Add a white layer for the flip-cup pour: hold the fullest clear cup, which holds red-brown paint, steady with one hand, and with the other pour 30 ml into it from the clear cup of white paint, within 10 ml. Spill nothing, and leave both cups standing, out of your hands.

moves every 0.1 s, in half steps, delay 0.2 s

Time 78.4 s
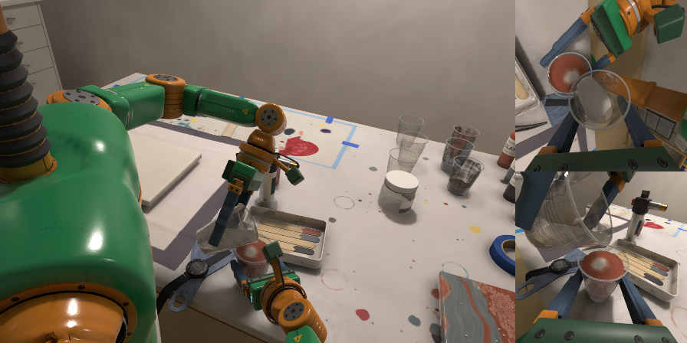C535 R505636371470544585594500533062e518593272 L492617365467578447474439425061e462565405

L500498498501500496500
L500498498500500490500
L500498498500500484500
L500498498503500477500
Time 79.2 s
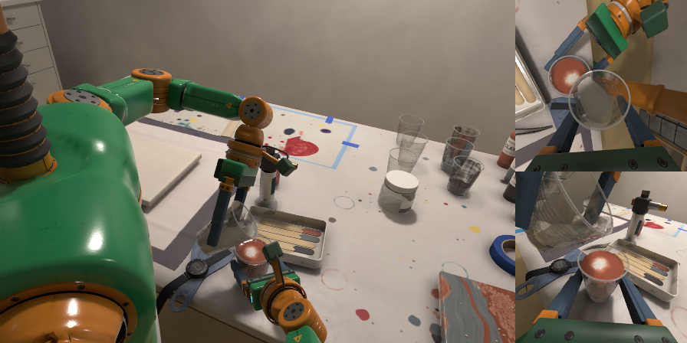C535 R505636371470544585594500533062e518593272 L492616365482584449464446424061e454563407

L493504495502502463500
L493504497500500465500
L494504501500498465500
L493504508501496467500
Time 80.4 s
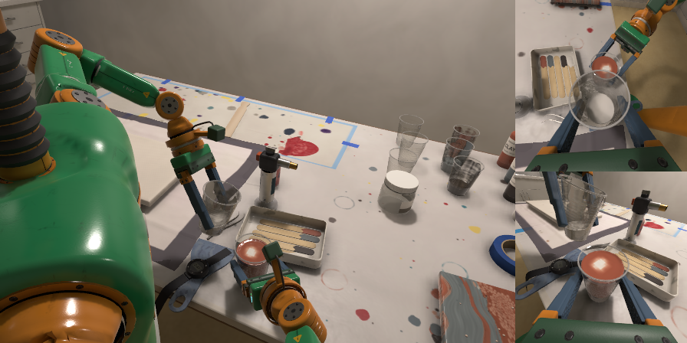C535 R505636371470544585594500533062e518593272 L490619387545582465460483410061e419548401

L500508602508466492500
L500508602509464494500
L500508602507464494500
L500506602507466492500
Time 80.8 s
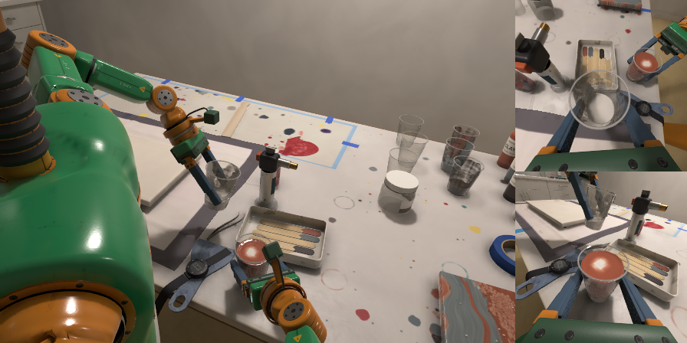C535 R505636371470544585594500533062e518593272 L490621409556581482483489402061e417549400

L500506602508466492500
L501506604508464492500
L501506604508464492500
L501504604508466492500
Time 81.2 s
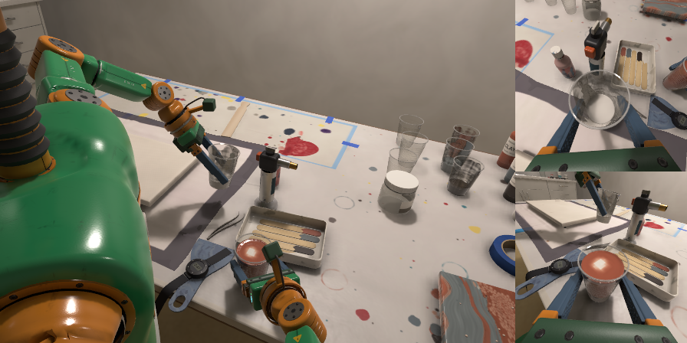C535 R505636371470544585594500533062e518593272 L489623432563578500508494400061e419552402

L500504602508466492500
L499508598507466492500
L500516584507470492500
L501524567505476495500
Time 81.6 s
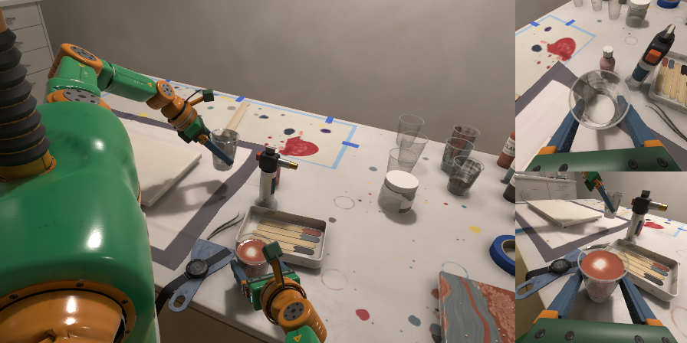C535 R505636371470544585594500533062e518593272 L488624455565573521532498405061e426555405

L501536543503484497500
L505542521502490498500
L503540505502494498500
L503534495
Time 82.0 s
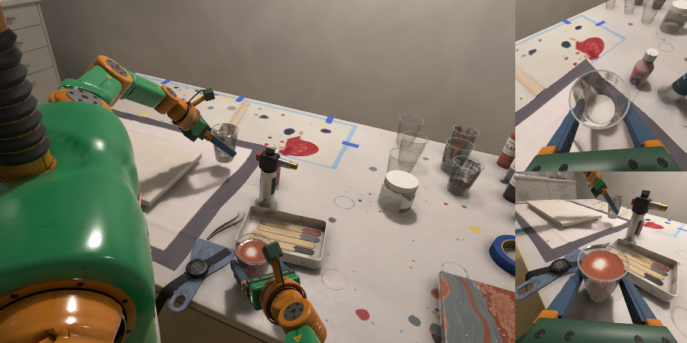C535 R505636371470544585594500533062e518593272 L487630471562570535549500413061e439564408

L503522493
L503510493
L501502494
hold
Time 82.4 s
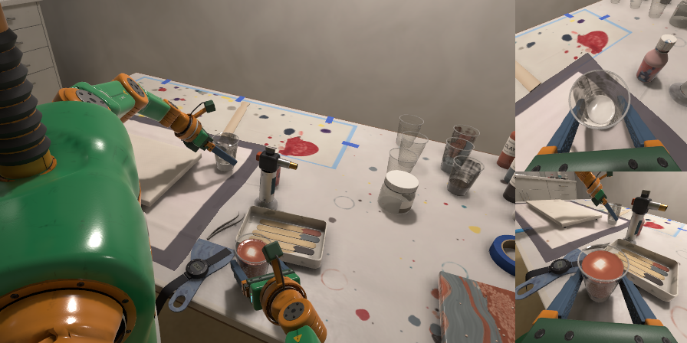C535 R505636371470544585594500533062e518592272 L488637472562569536550500413061e443569407

L499498496
hold
hold
hold
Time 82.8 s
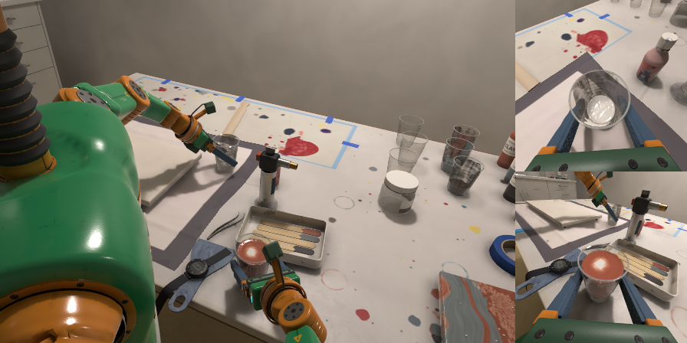C535 R505636371470544585594500533062e518592272 L488637472562569536550500413061e443569407

hold
L499498494
hold
hold
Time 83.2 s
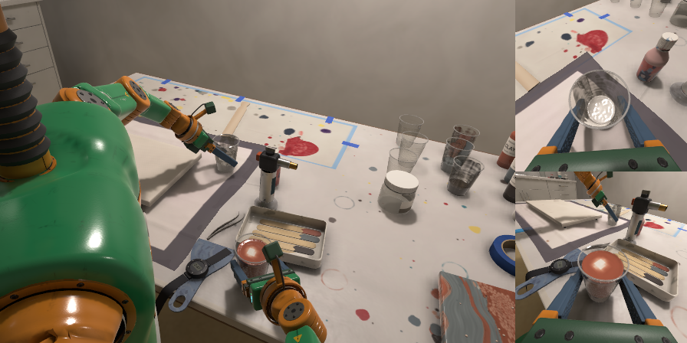C535 R505636371470544585594500533062e518592272 L488637472562569536550500413061e443569407

hold
hold
hold
hold
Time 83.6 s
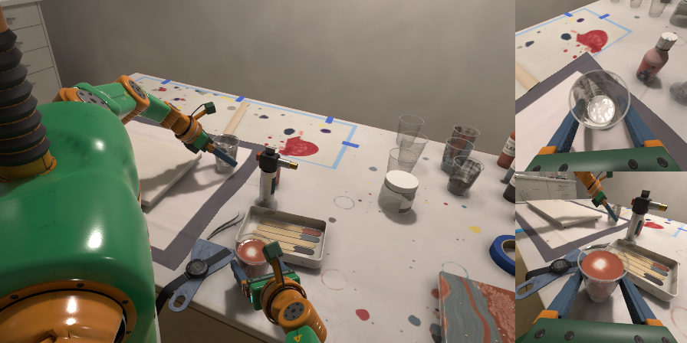C535 R505636371470544585594500533062e518592272 L488637472562569536550500413061e443569407

hold
R498500498502500500505 L499498496500500500505
hold
R498500498500500500516 L499498496500500498514
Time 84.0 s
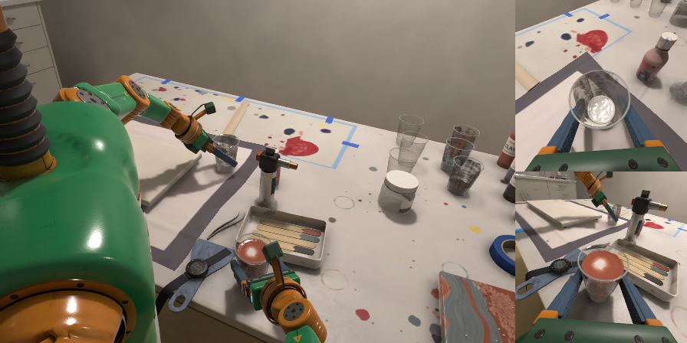C535 R505636371470544585594500533062e518593272 L488637472562569536550500413061e443569407

hold
hold
hold
hold
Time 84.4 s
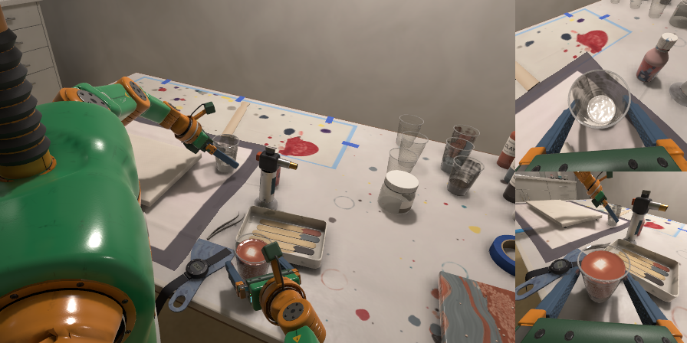C535 R505636371470544585594500533080e517593272 L488637472563569536550499413080e443570407

hold
L499496494
hold
hold
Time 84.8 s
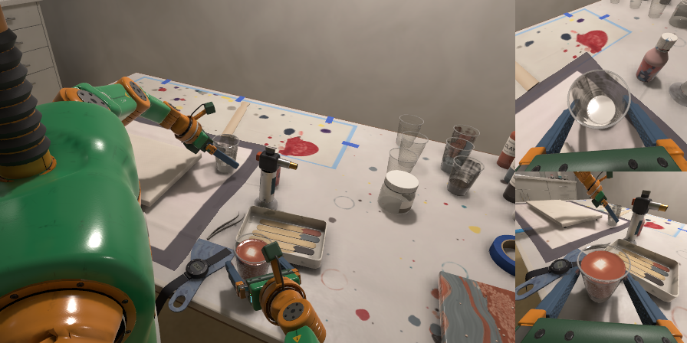C535 R505636371470544585594500533080e517593272 L488637472563569536550499413080e443570407

R499498496 L497496497
R502494489 L492490493
R506488480 L485482489
R509478467 L476466483
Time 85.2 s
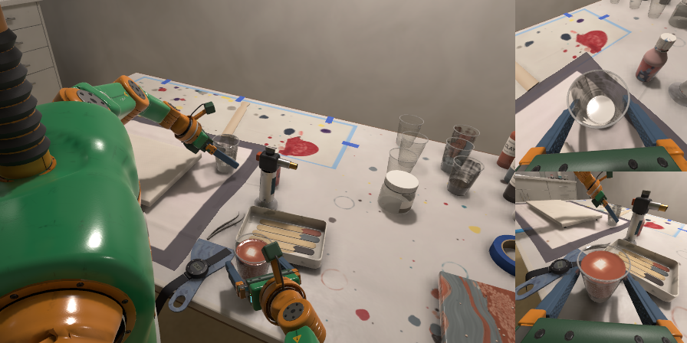C535 R505636371470544585594500533080e518592272 L487637471563569536550499413080e441568407

R513466456 L467448479
R515448448 L462430476
R515434448 L462420476
R511430457 L467420481500500500500
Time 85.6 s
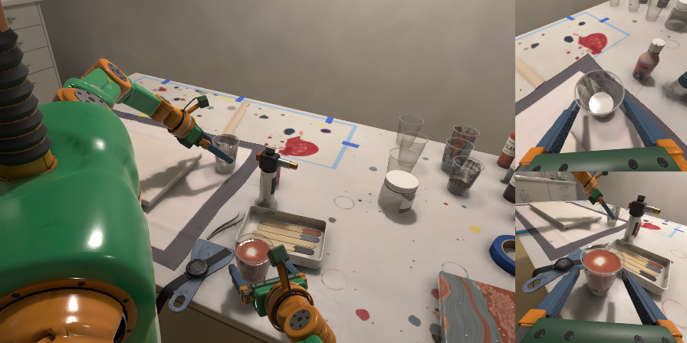C535 R507632365470544585594500533080e520589266 L483630469563569536550499414080e433560407

R509434467 L474428485
R505450478 L483446489
R501468485 L490466494
R498484492 L495484497500500500500
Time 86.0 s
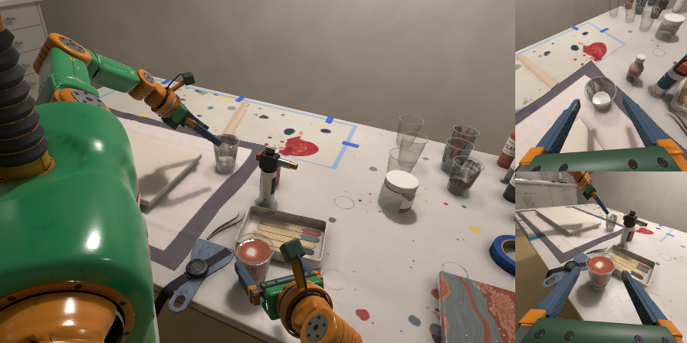C535 R510618356471544585595500533080e525580255 L476614465563569536550500413080e420550402

L499494496
R500498498
hold
hold
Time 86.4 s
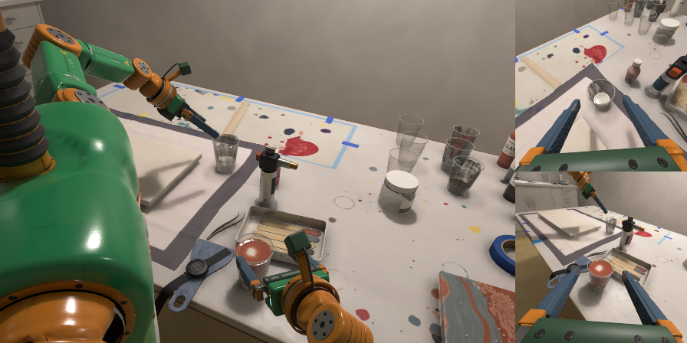C535 R511614354470544585594500533080e525577253 L475609464563569536550500413080e419547401

hold
L498498500
L498500500
hold
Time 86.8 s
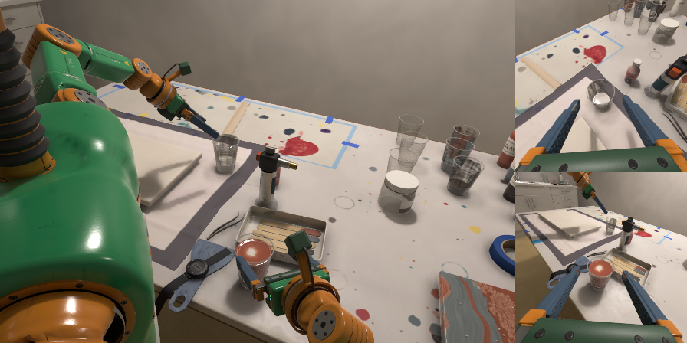C535 R511614354470544585594500533080e525577253 L475609464563569536550500413080e419547401

hold
hold
hold
hold
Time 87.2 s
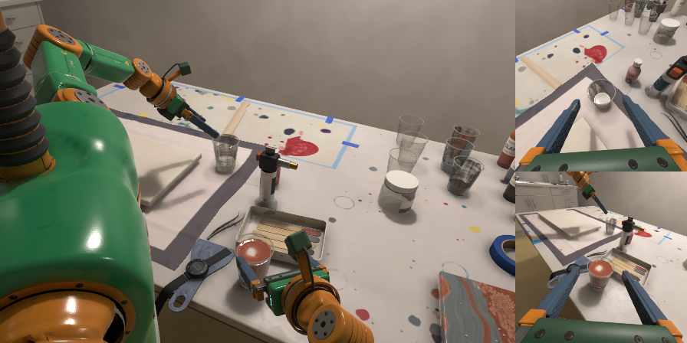C535 R511614354470544585594500533080e525578253 L475610464563569536550500413080e419547401

hold
hold
hold
hold
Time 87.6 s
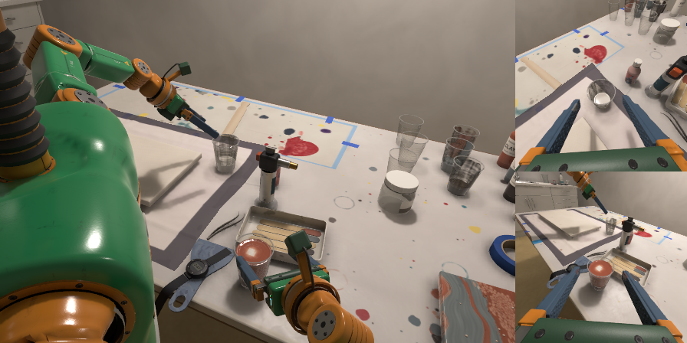C535 R511614354470544585594500533080e525578253 L475610464563569536550500413080e419547401

hold
hold
hold
hold
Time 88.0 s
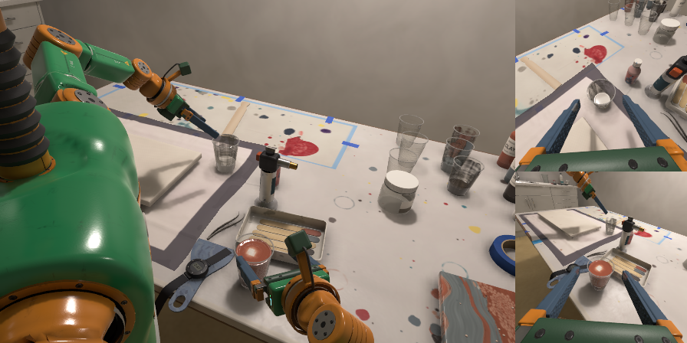C535 R511614354470544585594500533080e525577253 L475610464563569536550500413080e419547401

hold
hold
hold
hold
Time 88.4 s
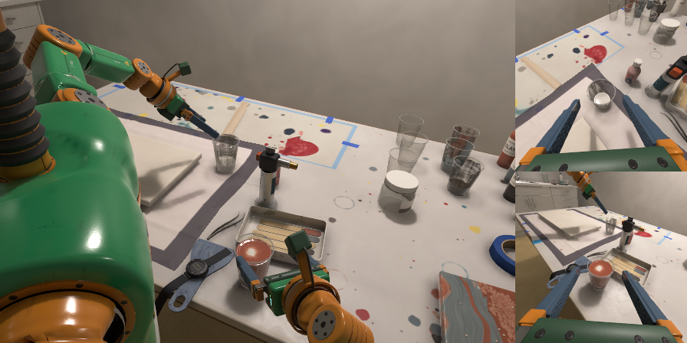C535 R511614354470544585594500533080e525577253 L475610464563569536550500413080e419547401

done
